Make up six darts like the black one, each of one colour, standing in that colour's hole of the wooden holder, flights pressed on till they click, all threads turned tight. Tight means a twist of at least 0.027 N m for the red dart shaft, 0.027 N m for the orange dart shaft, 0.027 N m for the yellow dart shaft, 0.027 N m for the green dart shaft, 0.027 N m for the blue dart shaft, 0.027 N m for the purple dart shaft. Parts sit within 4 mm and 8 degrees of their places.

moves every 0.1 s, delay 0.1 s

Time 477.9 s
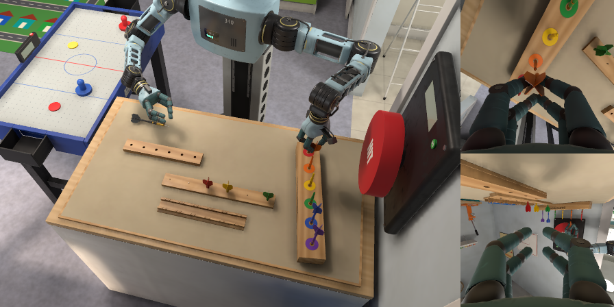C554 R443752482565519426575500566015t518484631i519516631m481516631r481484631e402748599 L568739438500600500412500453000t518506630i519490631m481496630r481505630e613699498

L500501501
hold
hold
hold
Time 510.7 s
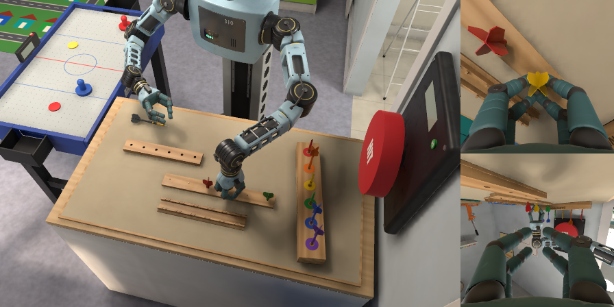C554 R443752482565519426575500566015t518484631i519516631m481516631r481484631e402749599 L502770412500600499585500552004t519511631i519490631m481493631r481505631e559712463

Lt500468477i500544460m500543458r500458457
hold
Lt499470479m500542459r500459458
L501498502
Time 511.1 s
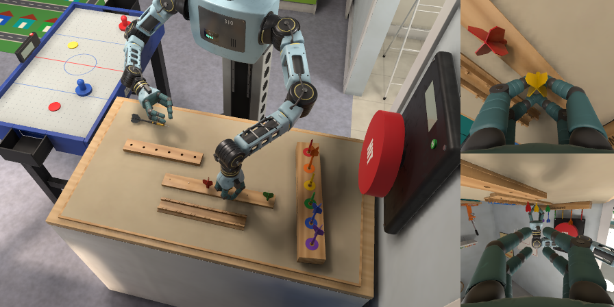C554 R443752482565519426575500566015t518484631i519516631m481516631r481484631e402749599 L502770412500600499585500552000t519508629i519492630m481494630r481503630e559712463

L501492502
L501486501
L505485501500496500500
L510486502500489500500
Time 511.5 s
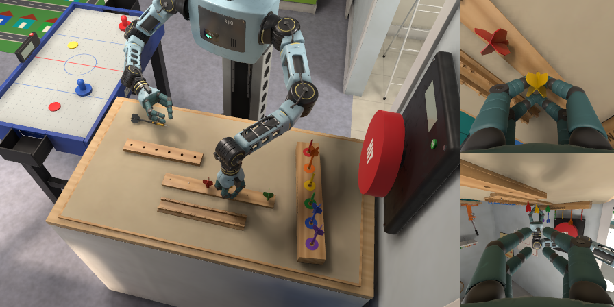C554 R443752482565519426575500566015t518484631i519516631m481516631r481484631e402749599 L502767412500600499585500552000t518508629i519492630m481494630r481503630e559711463

L521486504500476500500e519492502
L532484506500463500500
L543483508500451500500
L548482510500443500500
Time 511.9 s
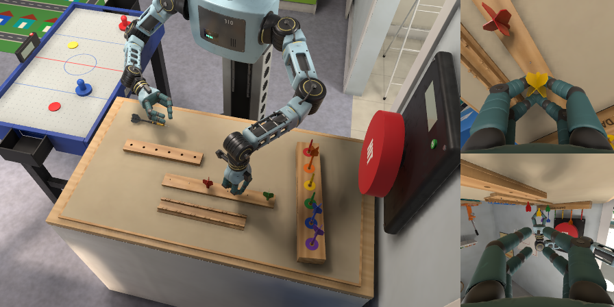C554 R443752482565519426575500566015t518484631i519516631m481516631r481484631e402748599 L509762413500600499566501575000t518508629i519492630m481494630r481503630e565709464

L549482511500439501500
L548482513501437501500t501471480i500543459
L546481513501437501500
L545481512501436500500e532490516
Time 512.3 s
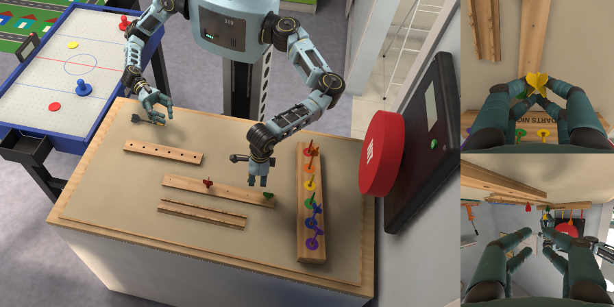C554 R443752482565519426575500566015t518484631i519516631m481516631r481484631e402749599 L526756416500600499500501600000t519508629i519493630m481494630r481503630e580707469

L543481511501437500500
L541482510500437500500
L539481510500437500500
L538482509501437500500
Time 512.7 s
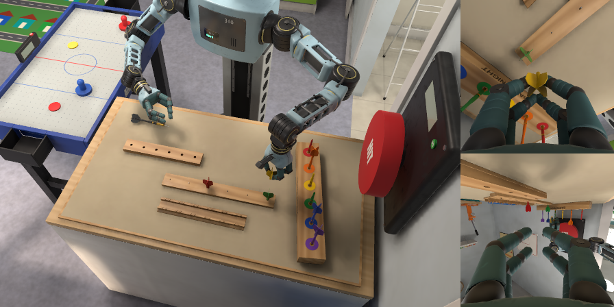C554 R443752482565519426575500566015t518484631i519516631m481516631r481484631e402748599 L541750419500600499432500573000t519508629i519493630m481494630r481503630e592704475

L537481507501437500500
L537482505501437500500
L536481503500437500500
L535482501500438499500
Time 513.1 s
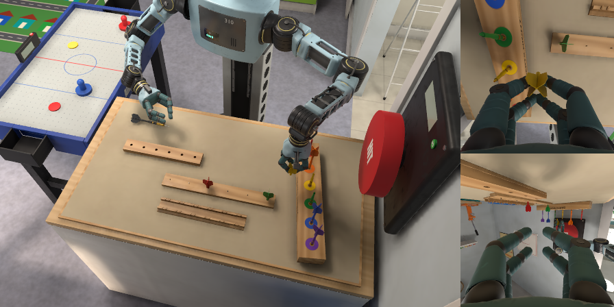C554 R443752482565519426575500566015t518484631i519516631m481516631r481484631e402748599 L554744421499600500400499507000t519508629i519493630m481494630r481503630e599702481

L532485500500444499500
L527490499500453500500
L518496499500468500500
L511499500500480500500
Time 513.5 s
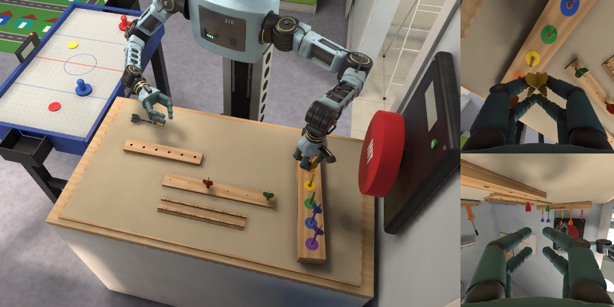C554 R443752482565519426575500566015t518484631i519516631m481516631r481484631e402748599 L564739421500600499416499446000t519508629i519493630m481494630r481503630e603700485

L505501500
hold
hold
hold
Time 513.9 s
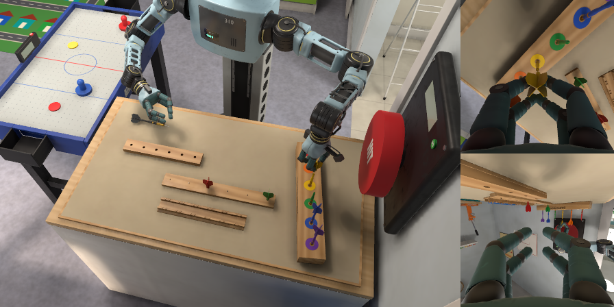C554 R443752482565519426575500566015t518484631i519516631m481516631r481484631e402748599 L566740420500600500423500437000t519508629i519493630m481494630r481503630e604700486

L499499502
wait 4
L500501501501500499500
L500502500502500498500
L500504500503500497500
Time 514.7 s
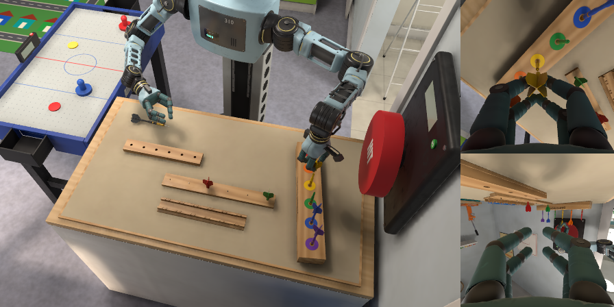C554 R443752482565519426575500566015t518484631i519516631m481516631r481484631e402748599 L566740420500600500423500437000t519508629i519493630m481494630r481503630e604700485

L500505499504500497500
L501507500
L500508501
L500510501t499471481i500543458
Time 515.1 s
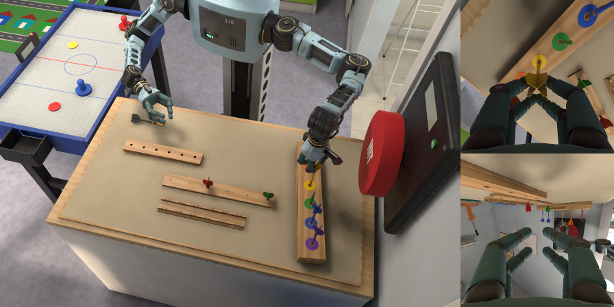C554 R443752482565519426575500566015t518484631i519516631m481516631r481484631e402748599 L566742420503600504423505437000t519508629i519493630m481494630r481503630e602701483

L500513502
L500514501
L501515500
L501512500t500470479i500542461
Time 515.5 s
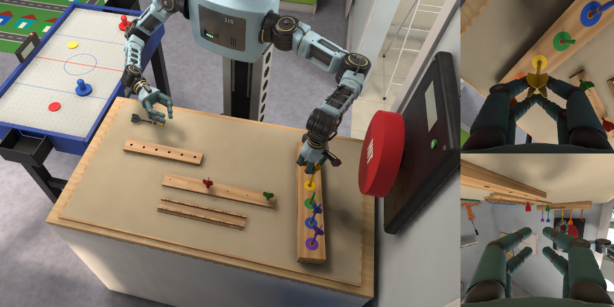C554 R443751483565518426575500566015t518484631i519516631m481516631r481484631e402748599 L566744420504600503423505437000t519508629i519493629m481494630r481503630e602701483

hold
hold
hold
L505507501502523501500
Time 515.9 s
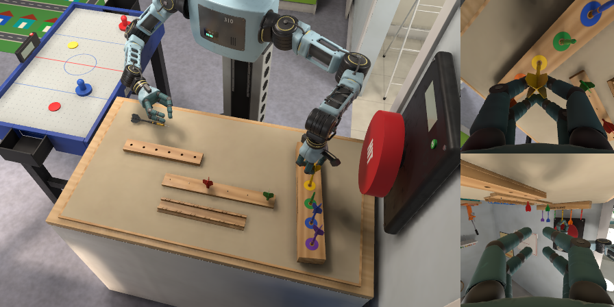C554 R443752483565518426575500566015t518484631i519516631m481516631r481484631e402748599 L566745420504600502423505437000t519508629i519493629m481494630r481503630e602701484

L508503503502546500500
L511503503502564500500
L512503502502569500500
L512503501502570500500
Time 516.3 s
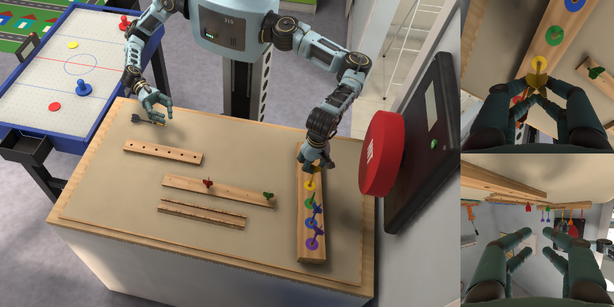C554 R443752482565519426575500566015t518484631i519516631m481516631r481484631e402748599 L568745421506600501404506472000t519508629i519493630m481494630r481503630e604701485

L512503499502571500500
L511503497502571500500
L510503494501571500500
L508503492501570500500
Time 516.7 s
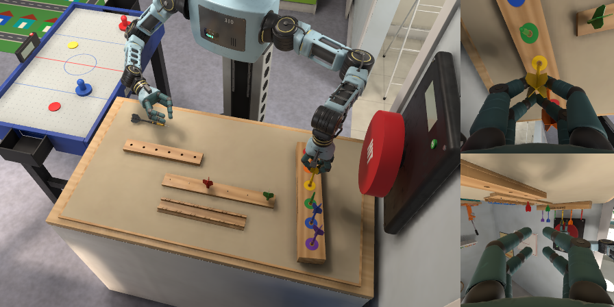C554 R443752482565519426575500566015t518484631i519516631m481516631r481484631e402748599 L572744420505600498415506552000t519508629i519493630m481494630r481503630e606700487

L507503491501570500500
L504503491501571499500
L502503490500571499500
L499503490500571499500
